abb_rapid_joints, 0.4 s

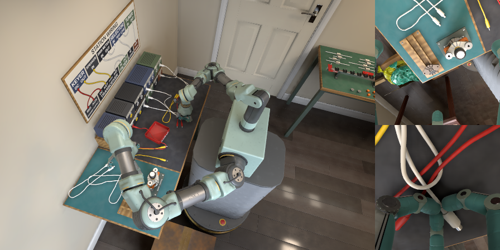R joints 64 52 -76 131 112 -117 -99, 362 -226 -1, 0 0 -100, -83 -56 0, 3, tips 0 -4 131, 12 8 132, -9 4 130. L joints 120 49 -93 97 -118 136 -89, 458 282 310, 0 0 -100, 0 -100 0, 142, tips 0 82 147, 71 -41 147, -71 -41 147. Torso joints 261. Base. Camera 152 599 1190, 12 -55 -83, -95 -29 5
T_ROB_R: MoveAbsJ [63.8,52.4,-76.1,131.3,112.0,-116.6,-98.8], vmax, fine, tool0;
T_ROB_R: g_MoveTo 2.7;
T_ROB_R: Set_thumb [0.0,-4.2,131.0];
T_ROB_R: Set_index [12.2,7.8,131.7];
T_ROB_R: Set_middle [-8.7,3.8,130.0];
T_ROB_L: MoveAbsJ [120.4,48.5,-92.9,97.3,-118.0,135.9,-89.3], vmax, fine, tool0;
T_ROB_L: g_MoveTo 142.1;
T_ROB_L: Set_thumb [0.0,82.0,146.6];
T_ROB_L: Set_index [71.1,-41.0,146.5];
T_ROB_L: Set_middle [-71.1,-41.0,146.5];
Set_torso [261.1];
Set_base [0.0,0.0,0.0];

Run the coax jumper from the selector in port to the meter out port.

T_ROB_R: MoveAbsJ [67.0,51.0,-75.7,127.7,115.5,-117.6,-100.4], vmax, fine, tool0;
T_ROB_R: g_MoveTo 0.0;
T_ROB_R: Set_thumb [0.0,0.6,127.2];
T_ROB_R: Set_index [2.7,1.7,125.7];
T_ROB_R: Set_middle [-2.6,1.5,126.3];
